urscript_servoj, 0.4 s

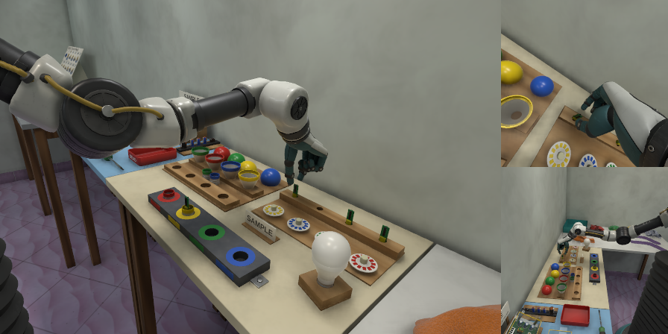R joints 38 33 56 30 -60 2, 585 -532 73, 3 9 -100, 95 -32 0, 11, tips 15 28 124, 15 65 126, 6 44 74, -10 41 66, -22 39 59. Torso joints 374. Base. Camera -51 -738 372, 82 42 -39, 48 -88 4
servoj([0.6711, 0.5744, 0.9745, 0.5222, -1.0498, 0.0292])
rq_move(225)
set_thumb([0.015, 0.028, 0.124])
set_index([0.015, 0.065, 0.126])
set_middle([0.006, 0.044, 0.074])
set_ring([-0.010, 0.041, 0.066])
set_little([-0.022, 0.039, 0.059])
set_torso([0.374])
set_base([0.000, 0.000, 0.0000])

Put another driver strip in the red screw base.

servoj([0.6745, 0.5677, 0.9498, 0.5092, -1.0297, 0.0395])
rq_move(249)
set_thumb([0.015, 0.034, 0.124])
set_index([0.015, 0.058, 0.126])
set_ring([-0.010, 0.041, 0.065])
set_little([-0.021, 0.039, 0.059])
